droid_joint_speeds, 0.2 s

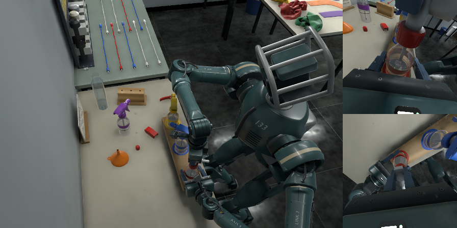R joints 106 5 -87 94 -74 93 -71, 372 60 188, 1 0 -100, -34 -94 0, 20. L joints 81 60 -106 119 -29 26 93, 364 54 77, 0 -93 -38, -100 0 -1, 69. Torso joints 273. Base. Camera 626 510 1087, -20 -60 -78, -96 27 4

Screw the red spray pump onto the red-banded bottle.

[-0.08, -0.02, 0.09, -0.01, -0.08, 0.07, -1.96, 1.00, 0.00, 0.00, 0.00, 0.00, 0.00, 0.00, 0.00, 0.37, 0.001, 0.000, 0.000, 0.00]
